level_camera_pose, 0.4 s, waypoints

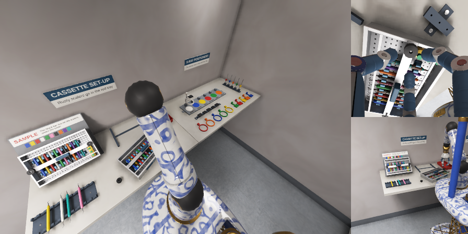R -128 626 513, -1 100 1, 70 1 -71, 40, tips 0 -28 147, 24 14 146, -24 14 147. Base. Camera 733, 0 71 71, 100 0 0
R468656378499600501570501429040t500500500i500500500m500500500 B500500500

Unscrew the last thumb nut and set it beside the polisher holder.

R468668377500600501571501429040t500501500i500499500m500499500
